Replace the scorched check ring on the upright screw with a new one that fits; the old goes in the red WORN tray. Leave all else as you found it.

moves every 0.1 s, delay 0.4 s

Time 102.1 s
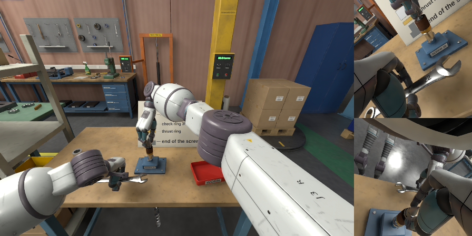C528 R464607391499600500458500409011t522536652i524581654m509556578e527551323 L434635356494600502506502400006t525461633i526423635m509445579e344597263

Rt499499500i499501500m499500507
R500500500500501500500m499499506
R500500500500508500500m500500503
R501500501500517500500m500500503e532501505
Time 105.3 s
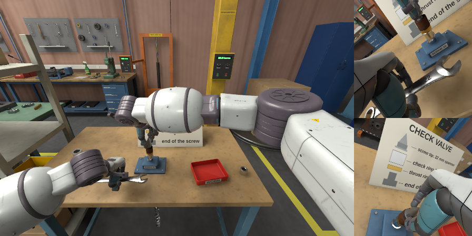C528 R465607391499600500542501591012t522535653i523581655m509554593e561537324 L434635356494600502506502400006t525461633i526423635m509445579e344597263

R500499500500484500500t506530489i504472489m500500496
R500499500501467500500m500500496
R500499500500453501500t510529489m500500496e546502492
R500499500500447501500t513527490i497476489m500500496e548502490
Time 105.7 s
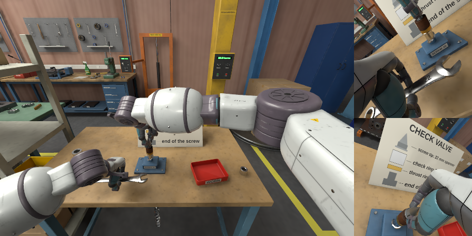C528 R465607390500600500541501591004t519540652i526576654m509554588e561537324 L434635356494600502506502400006t525461633i526423635m509445579e344597263

R500499500500447501500t514524492i496478491m500500496e537487490
R500499500500453502500t513523492i498479491m500501497e524474491
R501498501500461502500t512523493i503480493e512470493
R500499501500467502500t508521493i503481493m500502499e508489496
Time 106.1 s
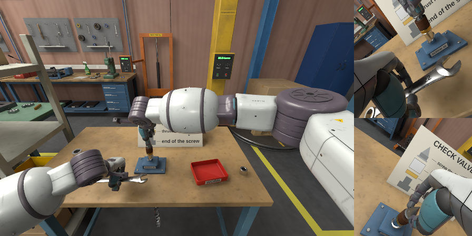C528 R465607391501600500492501600001t515542651i532574654m509554583e571537323 L434635356494600502506502400006t525461633i526423635m509445579e344597263

R500499501500469502500t506520494i503482494m500501499
R500499500499469501500
R500499500499469501500t504522493i503480493
R499499500500469501500t504522492e495534504
